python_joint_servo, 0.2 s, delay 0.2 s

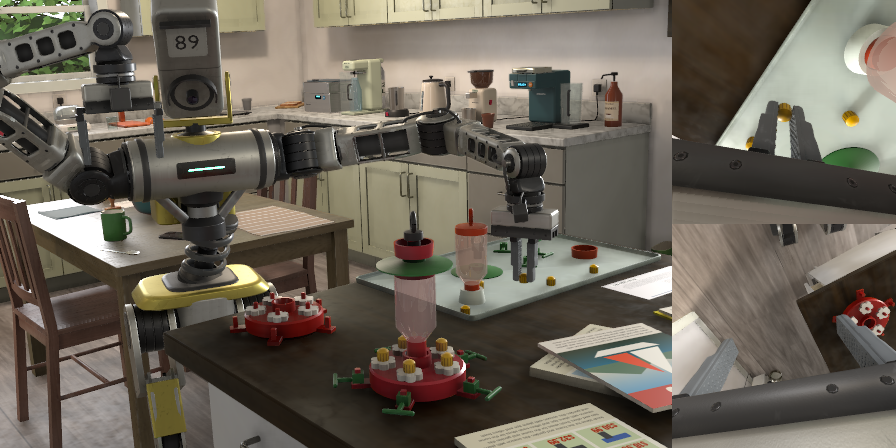R joints 154 45 -108 110 -40 102 -117, 291 -178 305, 0 0 -100, 0 100 0, 110. L joints 107 62 -116 65 -78 84 -51, 490 489 41, 0 -1 -100, -79 -62 0, 15. Torso joints 405. Base. Camera 1742 -346 486, -91 34 -22, 36 93 -5
right.servo_j([2.682, 0.791, -1.892, 1.924, -0.692, 1.789, -2.036])
right.gripper.move(0.110)
left.servo_j([1.873, 1.079, -2.025, 1.138, -1.356, 1.461, -0.889])
left.gripper.move(0.015)
torso.move(0.405)
base.move(0.000, 0.000, 0.000)

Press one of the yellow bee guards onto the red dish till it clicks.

left.servo_j([2.067, 1.177, -1.969, 1.358, -1.396, 1.668, -0.751])
left.gripper.move(0.007)
